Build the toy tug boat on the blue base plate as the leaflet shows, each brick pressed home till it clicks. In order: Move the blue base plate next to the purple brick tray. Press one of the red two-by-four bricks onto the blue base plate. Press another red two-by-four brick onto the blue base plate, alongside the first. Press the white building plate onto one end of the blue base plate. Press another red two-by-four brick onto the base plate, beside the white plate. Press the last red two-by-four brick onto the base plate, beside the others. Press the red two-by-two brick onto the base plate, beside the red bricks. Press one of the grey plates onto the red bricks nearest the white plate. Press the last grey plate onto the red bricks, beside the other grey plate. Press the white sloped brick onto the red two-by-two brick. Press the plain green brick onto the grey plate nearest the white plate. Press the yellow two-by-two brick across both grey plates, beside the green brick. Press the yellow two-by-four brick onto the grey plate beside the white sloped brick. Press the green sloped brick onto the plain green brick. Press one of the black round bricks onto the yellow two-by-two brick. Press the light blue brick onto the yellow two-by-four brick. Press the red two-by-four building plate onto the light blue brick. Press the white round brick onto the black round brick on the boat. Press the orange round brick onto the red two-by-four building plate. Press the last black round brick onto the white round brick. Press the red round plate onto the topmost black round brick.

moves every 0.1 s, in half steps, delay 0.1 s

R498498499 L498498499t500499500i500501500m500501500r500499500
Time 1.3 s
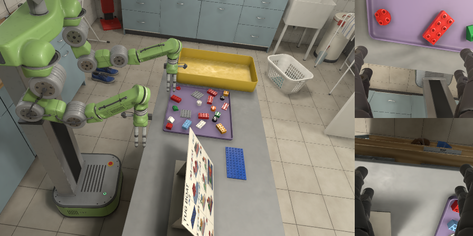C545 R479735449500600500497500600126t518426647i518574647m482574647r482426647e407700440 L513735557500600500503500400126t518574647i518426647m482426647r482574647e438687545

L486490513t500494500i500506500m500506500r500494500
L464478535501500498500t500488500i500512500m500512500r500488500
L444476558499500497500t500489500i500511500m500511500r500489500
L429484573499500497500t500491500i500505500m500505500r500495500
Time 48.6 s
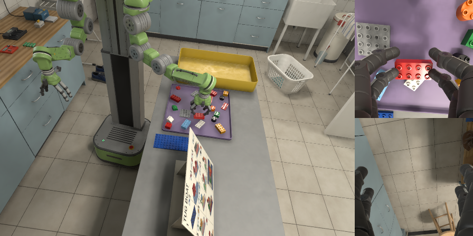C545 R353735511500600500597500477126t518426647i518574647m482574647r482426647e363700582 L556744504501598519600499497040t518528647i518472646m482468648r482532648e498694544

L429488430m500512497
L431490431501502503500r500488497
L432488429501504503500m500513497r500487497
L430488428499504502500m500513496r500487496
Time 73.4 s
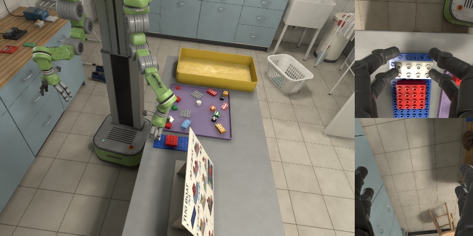C545 R353735511500600500597500477126t518426647i518574647m482574647r482426647e363699583 L494745459481598503509499600041t518529647i518471647m482468647r482532647e479687530

L499512502r500482495
L500504504498500499500m500519495r500481495
hold
Lm500520494r500480494
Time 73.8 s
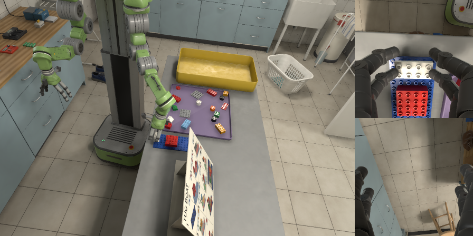C545 R353735511500600500597500477126t518426647i518574647m482574647r482426647e363699583 L494748459481598502508499600041t518529647i518471647m482468647r482532647e479689530

L497498501m500521494r500479494
L497508501498500492500
L497518501496500486500m500522494r500478494
L496520503497500489500m500522493
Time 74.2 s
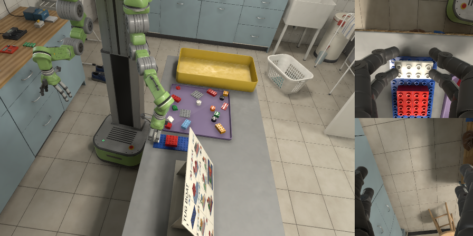C545 R353735511500600500597500477126t518426647i518574647m482574647r482426647e363699583 L494750459485599501508500600041t518529647i518471647m482468647r482532647e478690530

L499516502m500523493r500477493
L499514502r500476493
L499510502m500524493
Lr500475493
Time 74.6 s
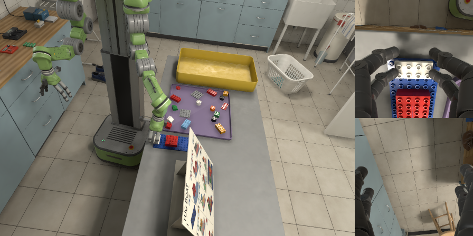C545 R353735511500600500597500477126t518426647i518574647m482574647r482426647e363699583 L494753459488599500508501600041t518529647i518471647m482468647r482532647e476693531

L499500502m500525492r500475492
Lm500526492r500474492
Lr500473492
L499502502
L499510502m500527491r500472491
L498520503m500528491
L498528503r500471491
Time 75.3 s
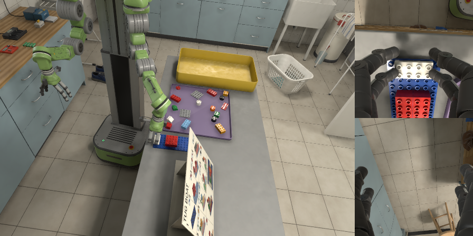C545 R352735511500600500597500477126t518426647i518574647m482574647r482426647e363699583 L494754459488599500508501600041t518529647i518471647m482469647r482532647e476693531

L498536503m500528491r500470491
L501538503m500529491
L500542504m500529491r500468491
L500542504500500504500r500467491
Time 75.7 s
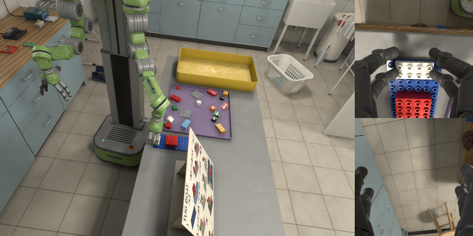C545 R352735512500600500597500477126t518426647i518574647m482574647r482426647e363699582 L494755458490599499508501600041t518529647i518471647m482469646r482533646e476694531

L500542504497500505500m500530490r500466491
L500542504503500506500r500465491
L501540503508500507500m500531490
Lr500464491
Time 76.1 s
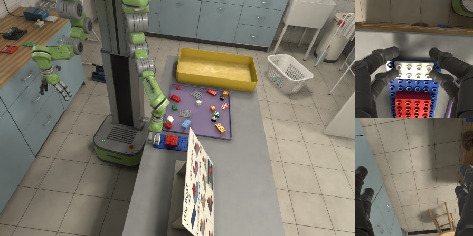C545 R352735512500600500597500477126t518426647i518574647m482574647r482426647e363699582 L494755459491600499508502600041t518529647i518471647m482469646r482533645e476694531

L500538504502500505500m500531490r500463490
L501528507499500506500m500531491r500461490
L501516507m500532490
L500506504m500533490
